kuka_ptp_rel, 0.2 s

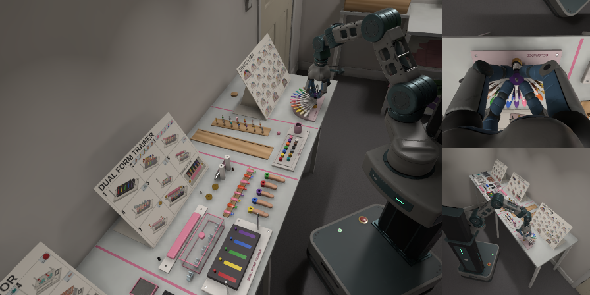R joints 122 -40 37 90 0 53 -79, 27 -574 873, 0 0 -100, 100 -6 0, 22, tips 0 -20 157, 21 0 157, 0 21 157, -20 0 157. Torso joints 580. Base. Camera 851 454 1721, -20 -71 -68, -93 36 -10

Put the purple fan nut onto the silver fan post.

PTP_REL {A1 -2.91, A2 3.76, A3 -0.92, A4 1.65, A5 0.07, A6 -0.76, A7 21.60}
GRIP(7.1)
